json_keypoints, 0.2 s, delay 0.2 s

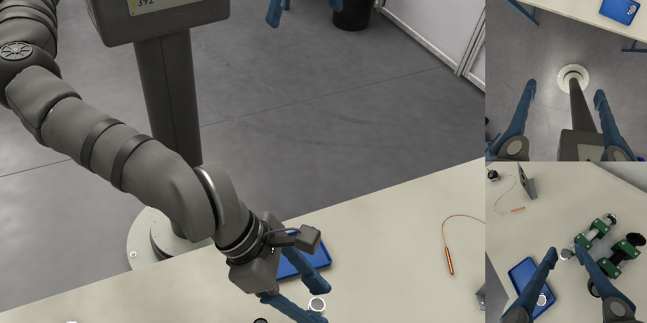R 795 -41 103, 40 49 -78, 78 -63 0, 38. L 374 181 311, 0 0 -100, 0 -100 0, 124. Camera 1003 -263 698, -62 31 -72, 45 89 0
{"right": {"points": [747.3, -99.8, 195.9, 772.7, -22.8, 102.7, 817.9, -59.6, 102.8]}, "left": {"points": [374.0, 181.3, 430.7, 374.1, 109.2, 310.7, 374.0, 253.2, 310.7]}}

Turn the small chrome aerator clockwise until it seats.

{"right": {"points": [754.8, -105.9, 195.6, 780.2, -31.3, 103.5, 809.6, -49.0, 103.7]}, "left": {"points": [374.1, 181.7, 430.7, 374.1, 109.6, 310.7, 374.0, 253.6, 310.7]}}
